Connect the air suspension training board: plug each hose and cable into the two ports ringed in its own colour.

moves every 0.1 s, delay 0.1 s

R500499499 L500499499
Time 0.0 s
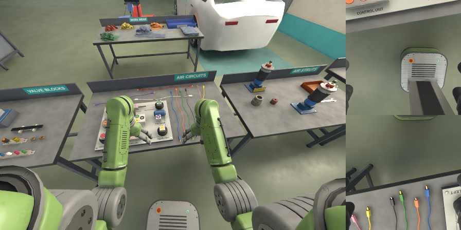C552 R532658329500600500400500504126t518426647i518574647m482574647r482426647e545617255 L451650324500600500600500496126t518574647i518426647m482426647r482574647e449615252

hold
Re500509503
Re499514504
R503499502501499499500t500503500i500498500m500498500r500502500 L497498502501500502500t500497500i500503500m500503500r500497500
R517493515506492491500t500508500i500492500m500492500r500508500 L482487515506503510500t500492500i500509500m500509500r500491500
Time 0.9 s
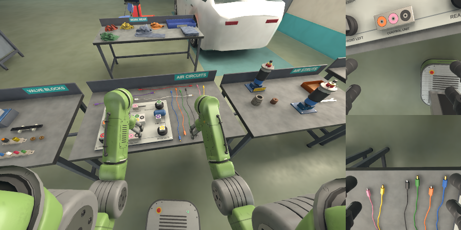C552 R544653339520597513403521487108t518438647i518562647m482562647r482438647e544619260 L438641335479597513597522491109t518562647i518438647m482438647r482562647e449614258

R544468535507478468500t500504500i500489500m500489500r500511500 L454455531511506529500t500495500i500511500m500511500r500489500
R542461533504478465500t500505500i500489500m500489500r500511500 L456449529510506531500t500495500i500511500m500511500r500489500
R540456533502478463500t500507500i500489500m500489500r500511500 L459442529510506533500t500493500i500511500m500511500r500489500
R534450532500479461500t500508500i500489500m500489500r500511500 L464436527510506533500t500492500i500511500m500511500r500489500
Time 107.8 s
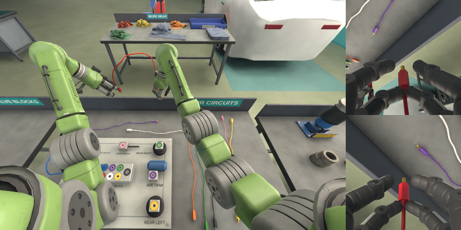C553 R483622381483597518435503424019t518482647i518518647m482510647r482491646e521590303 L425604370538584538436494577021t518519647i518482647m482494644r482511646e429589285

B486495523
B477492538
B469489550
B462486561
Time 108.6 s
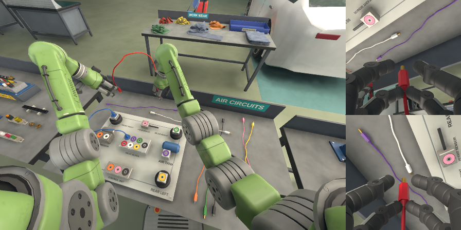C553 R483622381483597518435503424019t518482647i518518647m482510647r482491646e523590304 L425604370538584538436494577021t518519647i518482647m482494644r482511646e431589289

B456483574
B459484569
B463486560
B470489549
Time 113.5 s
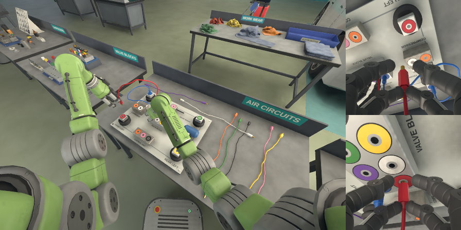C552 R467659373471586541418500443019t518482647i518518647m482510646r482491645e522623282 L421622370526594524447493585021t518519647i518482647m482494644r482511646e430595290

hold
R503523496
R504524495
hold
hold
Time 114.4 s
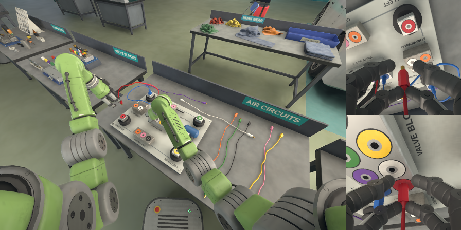C552 R468660372471586541418500443019t518482647i518518647m482510645r482491645e523624281 L421622370526594524447493585021t518519647i518482647m482494644r482511646e430595290

R502513498
R502506498
R501500498
R501496498
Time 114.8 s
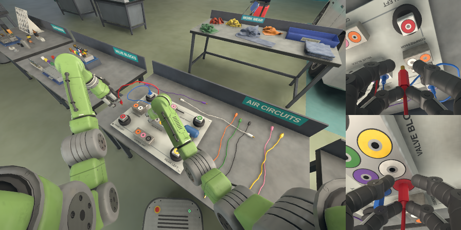C552 R468660372472587540418500443019t518482647i518518647m482510646r482491645e523623281 L421623370526594523447493585021t518519647i518482647m482494644r482511646e431595289

R501495499
hold
hold
hold
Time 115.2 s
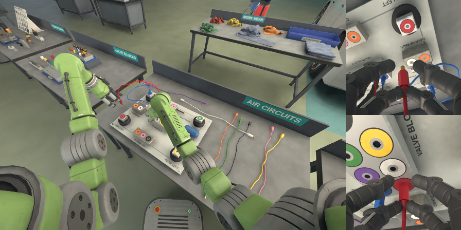C553 R469659370473588538418500443019t518482647i518518647m482510647r482492646e523622281 L421622369526594523447494585021t518519647i518482647m482494644r482511646e431594288

hold
hold
R501498499m500508500r500490501 L500504497500499501500
R501498498500500500500m500510500r500488501 L497511495500498501500
R504490495m500511500r500487501 L491525495500496500500
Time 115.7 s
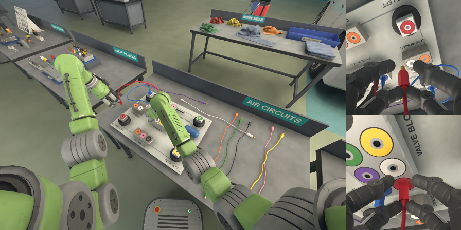C553 R468659371473588538418500443019t518482647i518518647m482512646r482489646e522622281 L421624368525594524447493584021t518519647i518482647m482494644r482511646e431595288

R507482491m500506500r500494500 L486538496501494500500
R509469487m500501500r500500499 L484545499501495500500
R510462486m500498500r500502500 L486543501501497500500
R509468489500500501500r500502500 L492532502
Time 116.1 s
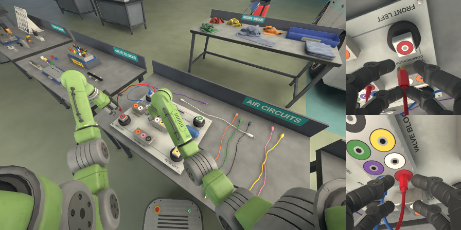C553 R471649367473588538418500443019t518482647i518518647m482519646r482481646e523621280 L415640368524594526441493581021t518519647i518482647m482494644r482511646e430605285

R506479493 L497521500
R503489496500500500500 L500509500
L501502499
hold
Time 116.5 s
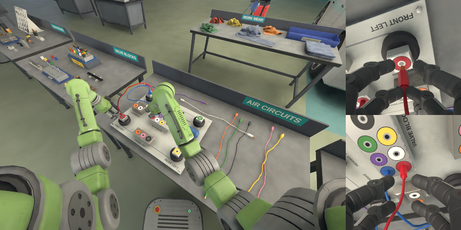C553 R473641365473588539418500443019t518482647i518518647m482518646r482482647e524619279 L413648369524593526441493580021t518519647i518482647m482494644r482511646e429610285

R501500499
hold
L501500499
L502502499
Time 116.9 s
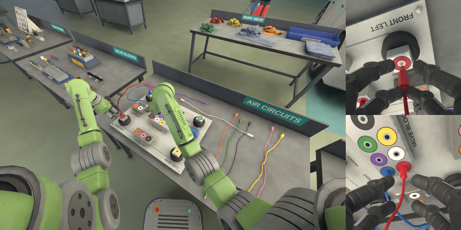C553 R473641365473588538418500443019t518482647i518518647m482518646r482482647e524619279 L413648369524593526441493580021t518519647i518482647m482494644r482511646e429610285

L503503499
L503504499
L502505499
L501505499
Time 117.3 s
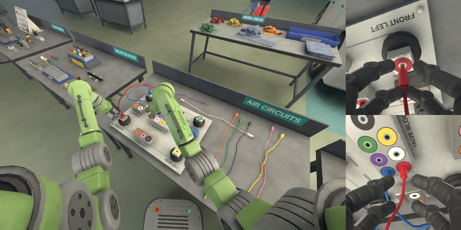C553 R473641365473588538418500443019t518482647i518518647m482518646r482482647e524619279 L414650369524593526441493580021t518519647i518482647m482494644r482511646e430611284

L501505499500500500500
L501504499
Lm500504499
Lm500507498
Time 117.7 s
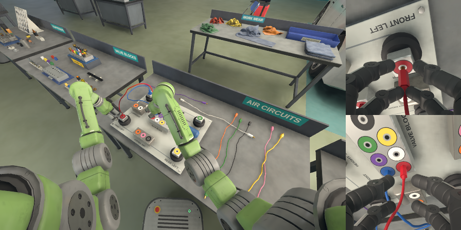C552 R473641365473588539418500443019t518482647i518518647m482518646r482482647e524619280 L414651369524593526441493580021t518519647i518482647m482494644r482511646e430612285

Lm500511496
Lm500515494
L501504499498500499500m500518492
L501509500495500496500m500520491
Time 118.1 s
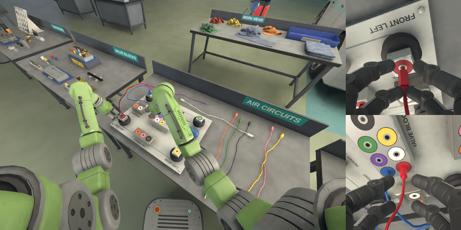C553 R473641365473588538418500443019t518482647i518518647m482518646r482482647e524619280 L414651369524593526441493580021t518519647i518482647m482494645r482511646e430612285

L501515500494500495500
L502520499
L503526497m500504498
L504529497m500505497
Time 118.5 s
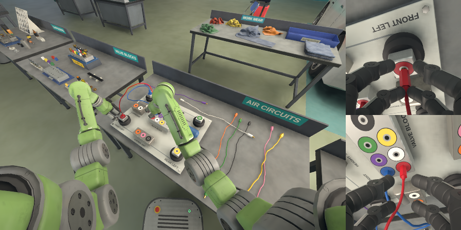C552 R472641365473588539418500443019t518482647i518518647m482518646r482482647e524619281 L414653371529593524441498581021t518519647i518482647m482496643r482513646e427611288

L504529498m500504498
L504526499496500500500m500505500
Lm500508502
Lm500512500
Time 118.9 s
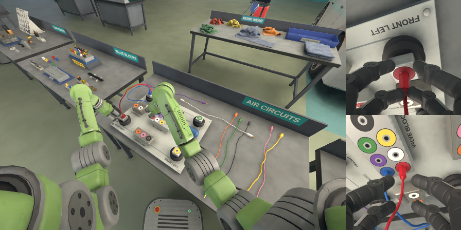C552 R473641366473588539418500443019t518482647i518518647m482518646r482482647e524619282 L414655371530592525441497580021t518519647i518482647m482495640r482513645e427613288

L505523499
hold
hold
hold
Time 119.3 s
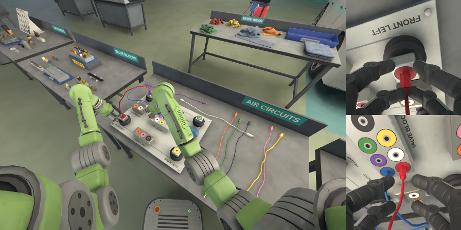C552 R473641366473588539418500443019t518482647i518518647m482518646r482482647e523619282 L414655371530592525441497580021t518519647i518482647m482497641r482514646e427613288

hold
hold
L503516501
L502509501
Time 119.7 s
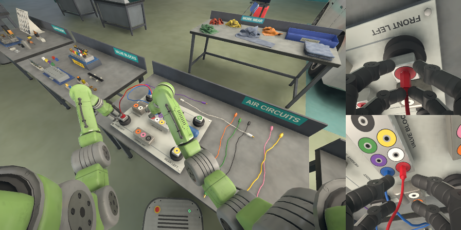C552 R473641366473588539418500443019t518482647i518518647m482518646r482482647e523619282 L414655371530592525441497580021t518519647i518482647m482497641r482514646e427613288

L501504501
L501499501m500501501
L501499501
Lm500503500
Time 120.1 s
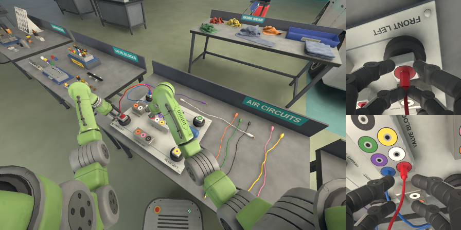C552 R473641365473588538418500443019t518482647i518518647m482518646r482482647e524619280 L413653369530593522441500580021t518519647i518482647m482495644r482511646e428611287

Lm500506498
Lm500510496
Lt500497500i500502500m500508496r500493496
R503497501 Lt500499500i500501500m500486502r500510501
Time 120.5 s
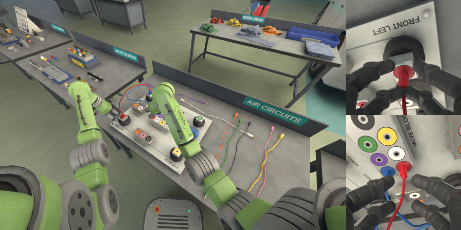C553 R473641365473588539418500443019t518482647i518518647m482518646r482482647e524619280 L413653369529593521441500580021t518519647i518482647m482494645r482509646e428610287

R506491505499498500500 L501502499m500483503r500512502
R512483511499496499500 L500501499i500499500m500482503r500513502
R518477517498495498500 L499496499m500493501r500505501
R521476520497494498500 L495483498499499501500m500501500r500499500
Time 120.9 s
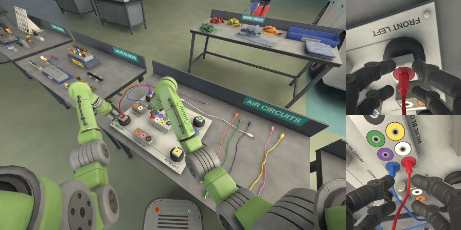C553 R476637368472589536420500440019t518482647i518518647m482518646r482482647e525616282 L413654369529593521441501580019t518517647i518483647m482479647r482520647e428610287

R521477521497493498500 L488466497m500504500
R518483518498494498500 L481456504497496504500
R513490513498496498500 L476456515494493507500
R508496507 L474461524492491509500
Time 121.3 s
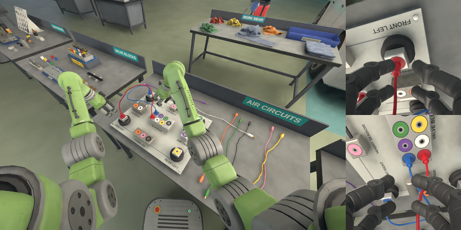C553 R483629376472591530426500433019t518482647i518518647m482518646r482482647e526606292 L407641370525595519437501578019t518517647i518482647m482482647r482518647e425603290

L475467527492490508500
L481475521494491507500
L488482513497494505500
L494491506499497503500
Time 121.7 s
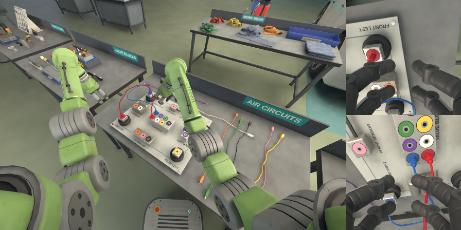C553 R485628377473592529426499432019t518482647i518518647m482518646r482482647e527604293 L397629380513598511428502569019t518518647i518482647m482482647r482518647e421585303

hold
L501499499500500501500
hold
hold
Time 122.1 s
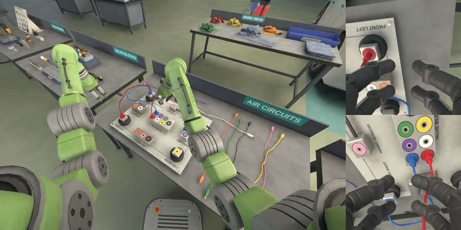C553 R485628377473592529426500432019t518482647i518518647m482518646r482482647e527604294 L396627381511599511427501568019t518518647i518482647m482482647r482518647e420583306

R501499499
B501500499
B504501492
B510503479
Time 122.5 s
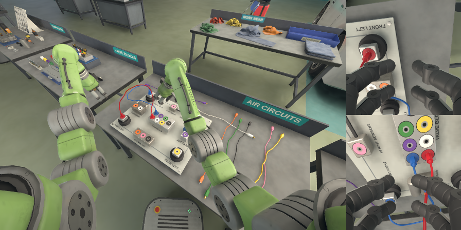C553 R485628377473592529426500432019t518482647i518518647m482518646r482482647e527604294 L396627381511599511427501568019t518518647i518482647m482482647r482518647e420583305

B518504464
B526505451
B532506441
B536507432
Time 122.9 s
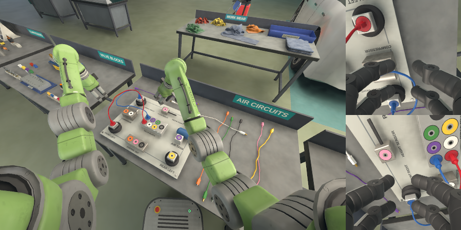C552 R485628378473592530426500433019t518482647i518518647m482518646r482482647e526604294 L396627382511599511427501568019t518518647i518482647m482482647r482518647e419583304

B538507426
B539507423
B539507424
B538506427
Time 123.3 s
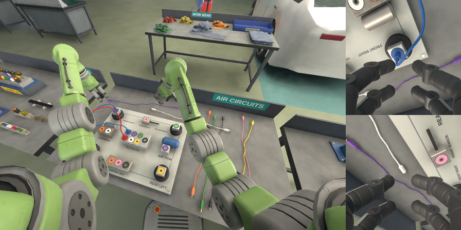C553 R485628377473592529426499432019t518482647i518518647m482518646r482482647e526604292 L396627381511599510427501568019t518518647i518482647m482482647r482518647e419583301

B535506433
B530506441
B524505452
B517503465
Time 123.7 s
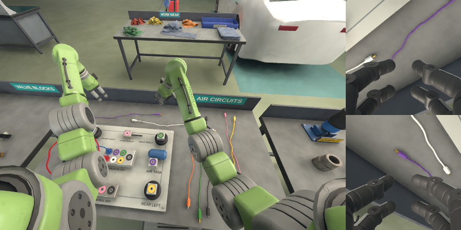C553 R485628377472592529426499432019t518482647i518518647m482518646r482482647e526604291 L396627381511599510427501568019t518518647i518482647m482482647r482518647e419582301

B510502480
hold
hold
hold
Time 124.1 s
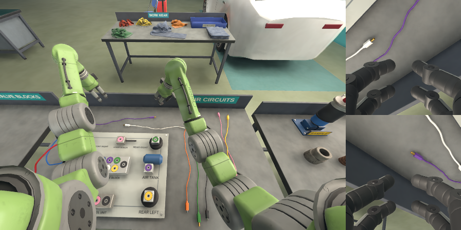C553 R485628377472592529426499432019t518482647i518518647m482518646r482482647e526604292 L396627381511599510427501568019t518518647i518482647m482482647r482518647e420583305

hold
hold
hold
hold
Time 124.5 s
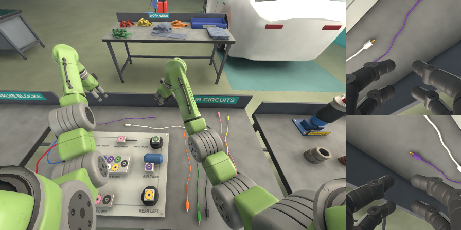C553 R485628377473592529426499432019t518482647i518518647m482518646r482482647e527604294 L396627381511599511427501568019t518518647i518482647m482482647r482518647e420583306

hold
hold
hold
R508501500498498498500 L506497495497503503500
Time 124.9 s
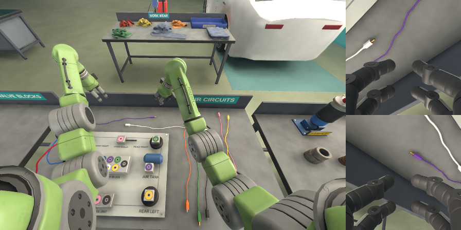C553 R485628377473592529426500432019t518482647i518518647m482518646r482482647e527604293 L396627381511599511427501568019t518518647i518482647m482482647r482518647e420583306

R517503502496495496500 L512494490494506507500
R528506504494492494500 L520492485489511512500
R537509505492489491500 L526491480486515517500
R541509505491488489500 L529494479485518520500
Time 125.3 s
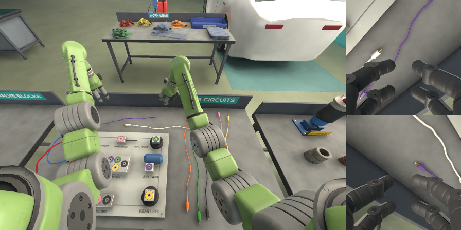C553 R493630378477595521432500426019t518482647i518518647m482518646r482482647e529602296 L401625377499600499435500576019t518518647i518482647m482482647r482518647e425581306

R541509505491487488500 L528500480485518521500
R540510504491487487500 L527507482485518523500
R539510504492488487500 L526514485487518524500e537525493
R539510503493488487500 L525524489489517524500
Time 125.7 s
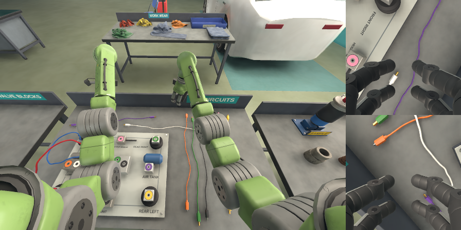C553 R510635380491600504447499415019t518482647i518518647m482518646r482482647e532594304 L411626369466593484457499590019t518518647i518482647m482482647r482518647e439585304

R539511503494487487500e503494509 L523532492491516523500e531537490
R539511502495487487500 L520540496493516522500
R539512501495487486500 L517544499495515521500
R538512500496487486500e502501506 L514548500496514520500e520537488
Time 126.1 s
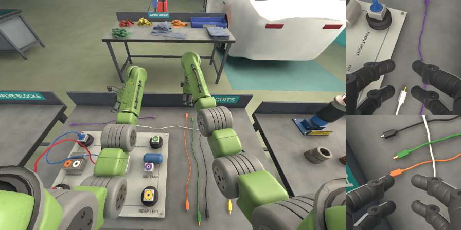C553 R527639382510599495464499407019t518482647i518518647m482518646r482482647e534590309 L418639367435575486479500598019t518518647i518482647m482482647r482518647e452600299

R536513498497488486500e503516502 L513549501498513519500e510516494
R534513495498488487500 L512549500499513517500
R531512494498489488500 L510544499500511515500
R523508495499492491500 L507533499500507510500
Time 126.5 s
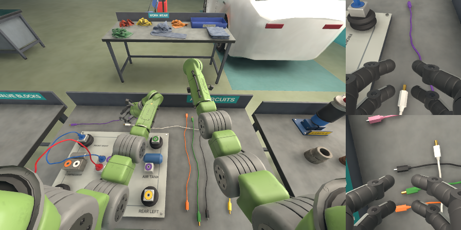C553 R542645381530595494481500402019t518482647i518518647m482518646r482482647e536596309 L423659368416555498498500600019t518518647i518482647m482482647r482518647e460611294

R513505496500496494500 L503522499500504505500
R506503496500498497500 L501510500
hold
R500499498 L500499499
